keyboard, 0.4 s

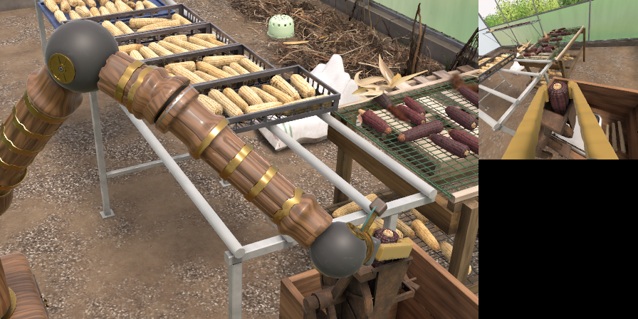R 310 873 1140, 45 50 74, 82 10 -56, 55. Camera 1923, 0 51 86, 100 0 0

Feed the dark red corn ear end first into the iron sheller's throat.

> f1 z13
